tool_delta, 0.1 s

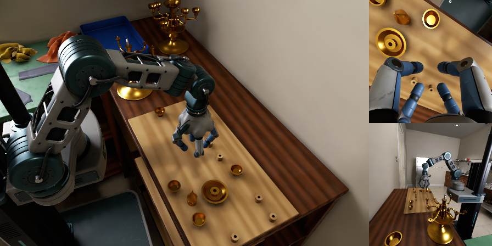R 29 721 590, -1 100 0, -18 -1 98, 46, tips 0 -32 157, 32 0 157, 0 33 158, -32 0 157. Base. Camera 853, -1 72 69, 100 1 0

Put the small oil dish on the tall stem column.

R483451517501499515499i500500500m500500500r500500500 B500500500
